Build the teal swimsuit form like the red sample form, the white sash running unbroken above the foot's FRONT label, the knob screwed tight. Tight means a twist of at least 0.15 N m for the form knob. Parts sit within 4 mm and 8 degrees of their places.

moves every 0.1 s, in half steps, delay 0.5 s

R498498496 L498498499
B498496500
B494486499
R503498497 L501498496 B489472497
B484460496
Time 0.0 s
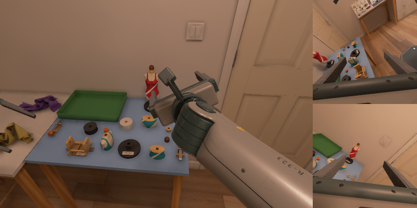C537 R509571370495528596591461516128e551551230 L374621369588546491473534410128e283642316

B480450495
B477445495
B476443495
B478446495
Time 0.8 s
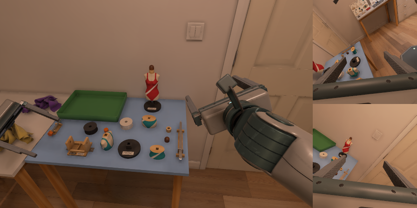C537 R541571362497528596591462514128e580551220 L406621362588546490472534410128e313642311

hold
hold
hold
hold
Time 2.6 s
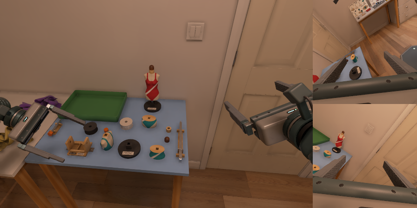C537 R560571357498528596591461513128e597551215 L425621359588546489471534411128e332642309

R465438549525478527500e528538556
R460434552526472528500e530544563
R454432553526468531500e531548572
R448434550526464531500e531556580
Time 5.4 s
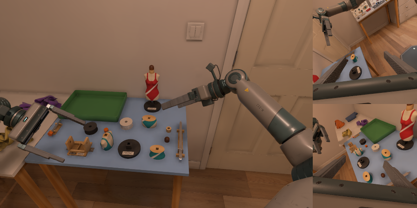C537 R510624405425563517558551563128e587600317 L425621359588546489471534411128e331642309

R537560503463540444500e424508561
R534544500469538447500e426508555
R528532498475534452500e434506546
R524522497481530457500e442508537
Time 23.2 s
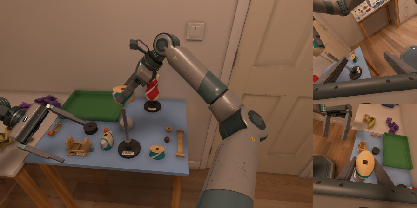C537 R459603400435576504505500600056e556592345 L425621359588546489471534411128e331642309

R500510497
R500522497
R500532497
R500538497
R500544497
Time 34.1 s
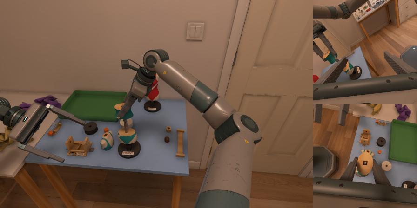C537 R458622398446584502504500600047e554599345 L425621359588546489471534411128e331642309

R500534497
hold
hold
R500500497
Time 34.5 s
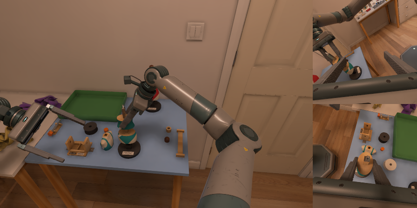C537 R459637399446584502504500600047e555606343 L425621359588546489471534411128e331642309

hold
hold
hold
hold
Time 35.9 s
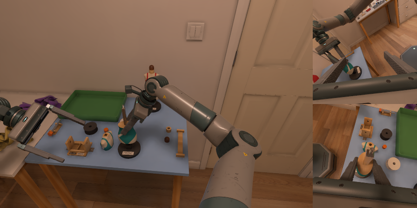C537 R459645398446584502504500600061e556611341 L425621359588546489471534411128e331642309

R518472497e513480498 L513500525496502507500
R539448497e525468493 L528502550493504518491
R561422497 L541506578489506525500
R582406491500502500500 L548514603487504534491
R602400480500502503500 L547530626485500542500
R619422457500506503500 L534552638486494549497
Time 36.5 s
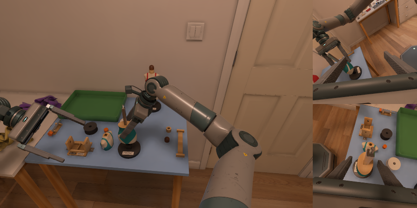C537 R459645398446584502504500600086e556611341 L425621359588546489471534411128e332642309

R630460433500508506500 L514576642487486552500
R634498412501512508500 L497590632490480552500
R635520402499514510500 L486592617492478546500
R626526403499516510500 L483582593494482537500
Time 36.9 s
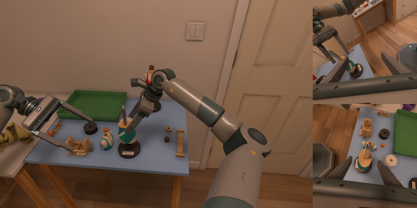C537 R466636398446584502504500600086e561605340 L430622369582554484465526410110e339633319

R617522411501516508500 L482564569496486529500
R597516425500514506500 L485546545499490520500
R574508442499510504500
R548502460499506504500
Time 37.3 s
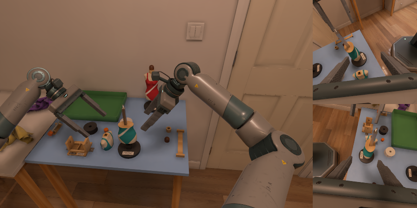C537 R488628388443582506509499600086e582602322 L434634393565573482465508407107e358614334

R528500477499504502500
hold
hold
hold
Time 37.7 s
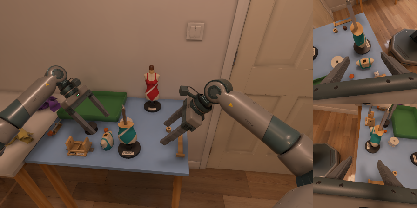C537 R504632377440580511517499599086e595600305 L433643403556581483470500404107e365608337

hold
hold
hold
hold
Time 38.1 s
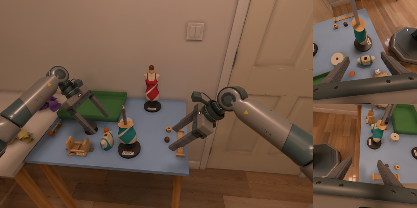C537 R510632372440579512520500598086e600597296 L432644405554583484472500404107e366607337

L498496496
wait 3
L502518494500498500500
L508542494500496500500
L512574492
L517592493
L518600492500498500500
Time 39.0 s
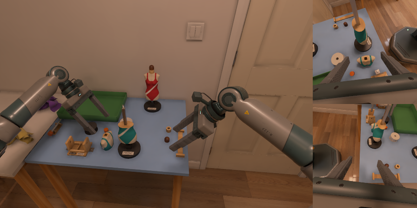C537 R511632372440579512520500598086e600597296 L432644405554583484472500404107e366608337

L518598492
L514582493
L510562495
L504538495
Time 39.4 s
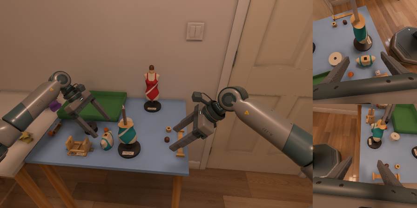C537 R511632372440579512520500598086e600597296 L433651404554583485473500404107e365611337

hold
hold
hold
L500498497
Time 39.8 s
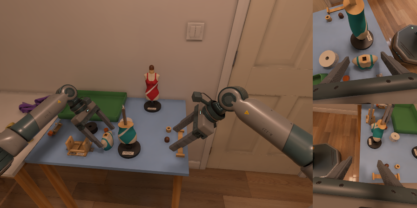C537 R511632372440579512520500598086e600597296 L436666403554583485474500403107e367619335

hold
L500498497500500500460
L500498497500500500460
L500498497500500500460
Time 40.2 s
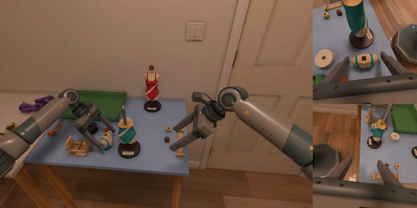C537 R511632372440579512520500598086e600597296 L437669403554583485474500403107e368621334

L498498496500500500490
L498494496500500500490
L498476496500500500490e509496502
L498454499
L500422497500496500500
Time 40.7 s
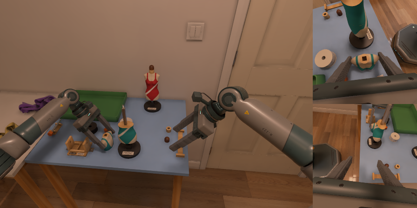C537 R511632372440579512520500598086e600597296 L437670403554583485474500403088e368621334

L502394494502492501500
L505366491502486501500
L506348487500478503500
L511338481500466503500
L515334476500454506500
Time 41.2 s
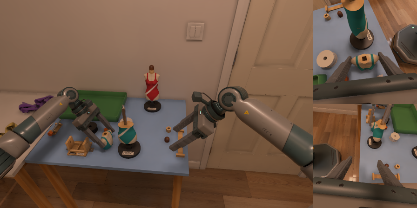C537 R511632372440579512520500598086e600597296 L437666403554583485474500403088e368621334

L519338469501442508500e470448504
L521344463498432509500e482446506
L524356463498424509500
L527368465496420507500
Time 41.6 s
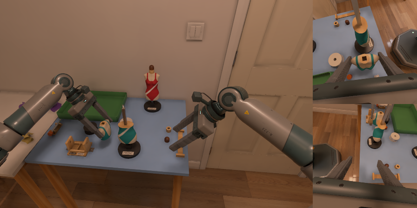C537 R511632372440579512520500598086e600597296 L438644402554584492485500401088e363612336

L531382471498418506500
L534394476497416503500e525416514
L537410487500416500500e529414512
L539426497501416498500e541416511
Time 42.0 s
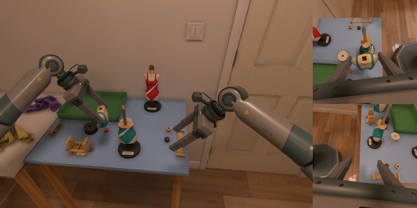C537 R511632372440579512520500598086e600597296 L441620398549587509518500402088e359604337

L543442508504416495500e556434512
L547456517508418494500e567446511
L547472522511418494500e567442508
L546484524512420495500e574442506
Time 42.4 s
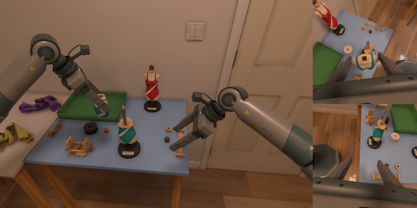C537 R511632372440579512520500598086e600597296 L446605394540588525554500416088e360595338

L541496523512426495500e571448503
L535504517511436496500e568450501
L526510512508450497500e558462500
L519510509507464498500e544472498
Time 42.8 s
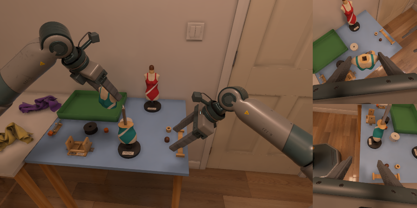C537 R511632372440579512520500598086e600597296 L452596396526587542585500447088e367584340

L510508504504478498500e530488499
hold
hold
hold
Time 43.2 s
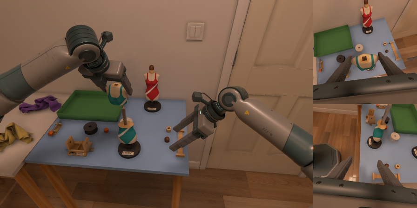C537 R511632372440579512520500598086e600597296 L459596400509584553599500483088e378576340

hold
L500510497500498500500
L498522499
L498534499
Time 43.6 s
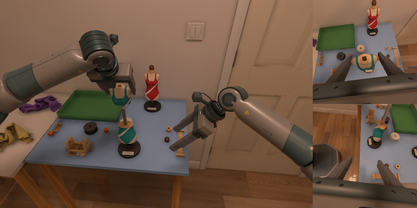C537 R511632372440579512520500598086e600597296 L461598401503583556600500496088e383572340

L498538499
L498544499
L500552497
L500566497
L498580496
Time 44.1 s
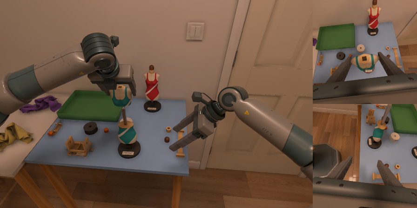C537 R511632372440579512520500598086e600597296 L461600401502583556600500497088e383574340

L498590496
L497594497
L498582496
L497564497
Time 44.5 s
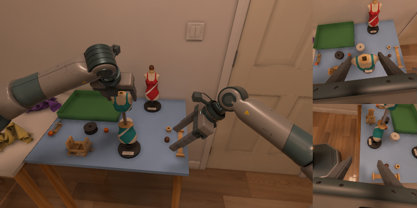C537 R511632372440579512520500598086e600597296 L461607401502583556600500497088e382577341

L498540496
hold
hold
hold
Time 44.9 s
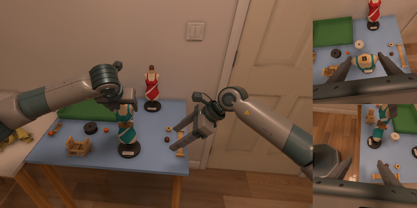C537 R511632372440579512520500598086e600597296 L461621401502583556600500497088e381585341

hold
L498498499500500500533
hold
hold
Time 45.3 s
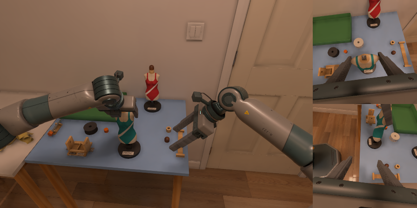C537 R511632372440579512520500598086e600597296 L461628401502583556600500497088e380591341

hold
R499498502500502500497 L500494494
R499504520500510500500 L497480485
R499514544500522500484 L498460469
R500528579501538498500 L498432451
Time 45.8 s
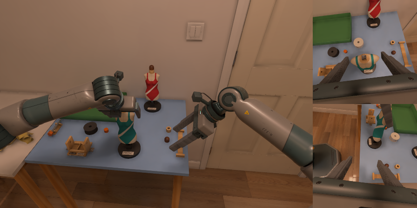C537 R511632372440579512520500598086e600597296 L461628401502583556600500497121e380591341

R501538609500552497483 L497406434e496436499
R501548639500568497500 L493384417500502500500e487390494
R501556657500578497493 L479376408500504500500e463358484
R501562667500584497500 L442402408502516501500e409384477
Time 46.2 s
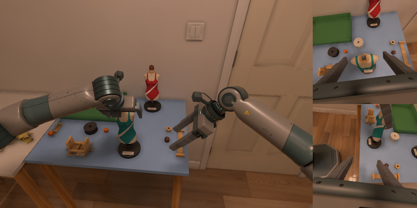C537 R511633373440579514523500597070e599598297 L461627400502583556600500497121e380590341

R499564666501584498500 L399438415503528500500
R498566652503578500500 L363484429503540500500
R498564631504568498500 L343512440504544498500
R500556598504554498500e444534555 L338528442504546498500
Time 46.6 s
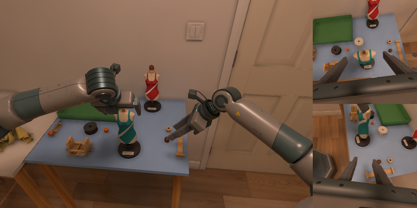C537 R511638387445580526543501590051e597601302 L461615392502583556600500496121e378582341

R501542569504540498500e456526541 L340534438504544498500
R503526539e472514526 L342534429504538498500
L347532423503532500500
L360526424503526500500
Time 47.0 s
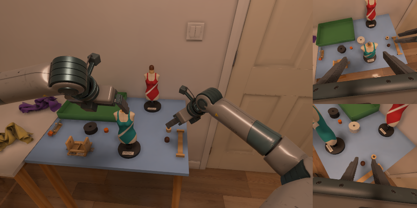C537 R512650415463580547580501561044e585609317 L447604378511581557598500482121e353570335

R499500502 L377518428502522501500
L404512440500518500500
L427506456500512500500e425514419
L455502472
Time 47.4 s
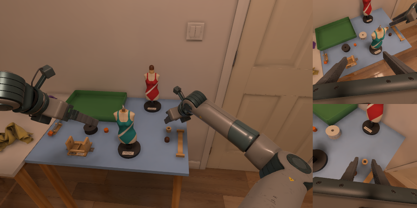C537 R512656425473580554590500544044e581612321 L426608371523580556593500462121e329577325

hold
L491500492
hold
hold
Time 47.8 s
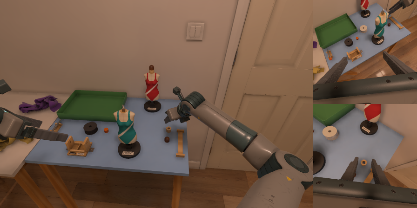C537 R512657426475580555591500542044e580612322 L404611360531579554587500450121e304585305

hold
hold
R500496497
R500494497
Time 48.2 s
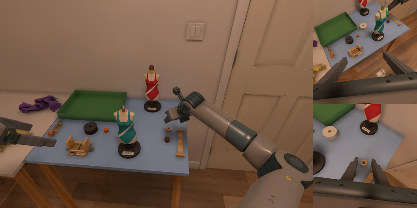C537 R512657426475580555591500542044e580612322 L400612357532579553586500448121e301585301

hold
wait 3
R497516503
R493536508
R491562513
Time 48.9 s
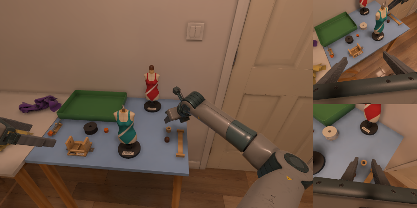C537 R512657426475580555591500542044e580612322 L400612357532579553586500448121e301584301

R490576518
R490582518
R491580516
R492566512500502500500
R495550509
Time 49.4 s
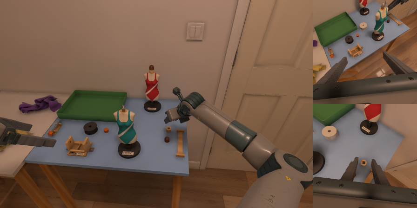C537 R512660427475580555591500542044e579614322 L400612357532579553586500448121e301584301

R496530505
hold
R500504500
hold
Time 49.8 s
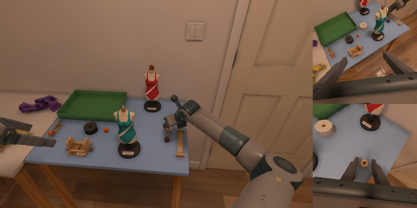C537 R510672430475580555591500542044e575619323 L400612357532579553586500448121e301584301

hold
R498496499500500500460
R498496499500500500460
R498496499500500500460
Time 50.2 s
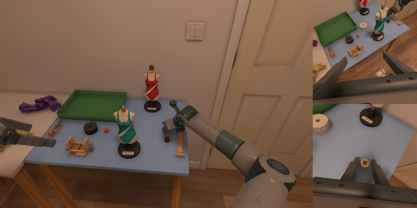C537 R510677431475580555591500541044e574621324 L400612357532579553586500448121e301584301

hold
R500494497
R500476497
R498450496500498500500
